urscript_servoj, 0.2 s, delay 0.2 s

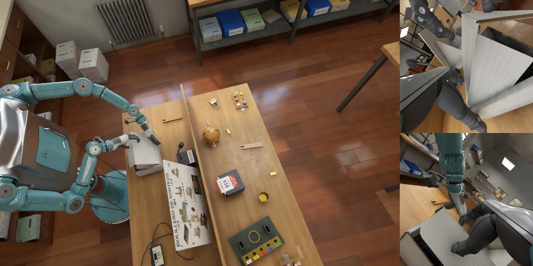R joints 20 6 -52 103 -18 -67 44, 452 28 168, 32 8 -95, 92 23 32, 59, tips 15 7 125, 22 81 125, 4 81 125. L joints 75 13 -127 48 -13 21 85, 561 84 69, 19 -2 -98, -30 95 -7, 96, tips 15 12 123, 20 -105 124, 4 -107 125. Torso joints 490. Base. Camera 815 -608 1311, 3 46 -89, 97 -24 -10
servoj([0.3483, 0.0968, -0.9083, 1.8056, -0.3225, -1.1768, 0.7607]) # right
rq_move(99) # right
set_thumb([0.015, 0.007, 0.125]) # right
set_index([0.022, 0.081, 0.125]) # right
set_middle([0.004, 0.081, 0.125]) # right
servoj([1.3114, 0.2353, -2.2144, 0.8323, -0.2199, 0.3640, 1.4884]) # left
rq_move(0) # left
set_thumb([0.015, 0.012, 0.123]) # left
set_index([0.020, -0.105, 0.124]) # left
set_middle([0.004, -0.107, 0.125]) # left
set_torso([0.490])
set_base([0.000, 0.000, 0.0000])

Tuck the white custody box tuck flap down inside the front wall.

servoj([0.3466, 0.0958, -0.9187, 1.7051, -0.3415, -1.0929, 0.8077]) # right
rq_move(144) # right
set_thumb([0.017, 0.017, 0.125]) # right
set_middle([0.004, 0.080, 0.125]) # right
servoj([1.3151, 0.2378, -2.2180, 0.8427, -0.2211, 0.3607, 1.4899]) # left
set_index([0.023, -0.106, 0.124]) # left
set_torso([0.489])
set_base([0.000, 0.000, -0.0001])
